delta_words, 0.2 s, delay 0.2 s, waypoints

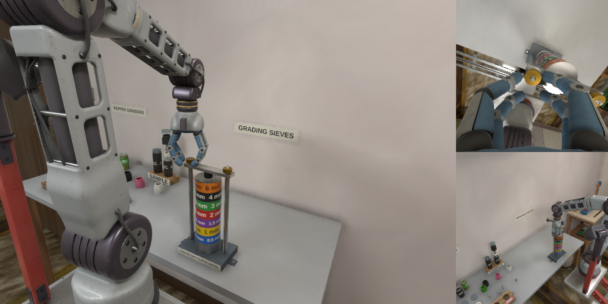R -112 276 734, 0 100 0, 99 0 -12, 31, tips 19 -23 147, 18 24 147, -18 20 146, -18 -20 146. Base. Camera 599, 1 32 95, 100 -3 0

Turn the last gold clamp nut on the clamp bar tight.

R right 16 away 6 ccw 56 open 1t500500500i500500500m500502500r500497501 B500500500
